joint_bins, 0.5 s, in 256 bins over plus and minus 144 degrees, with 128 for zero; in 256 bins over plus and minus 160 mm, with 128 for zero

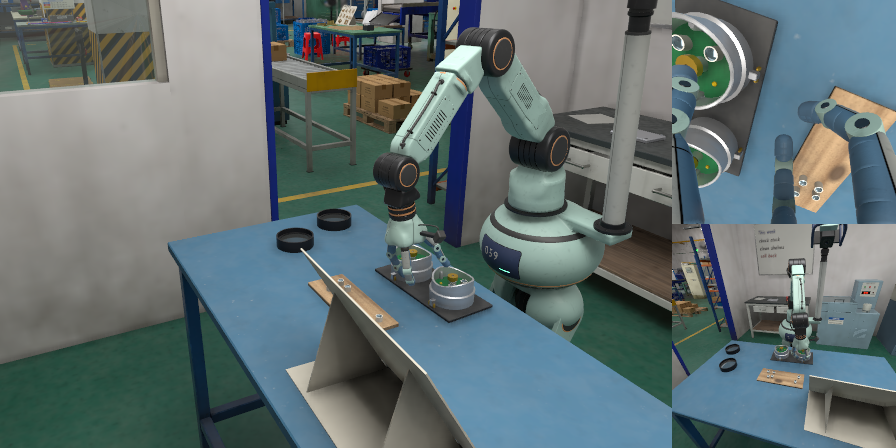R joints -11 35 96 4 55 20, 471 115 109, -18 4 -98, 96 -19 -19, 71, tips 0 -85 146, 20 11 147, -20 11 147. Torso joints 312. Base. Camera 1201 1089 749, -44 -81 -39, -88 48 0

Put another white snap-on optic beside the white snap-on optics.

129 139 110 124 135 109 128 128 128 128 128 128 128 128 128 128 128 128 128 128
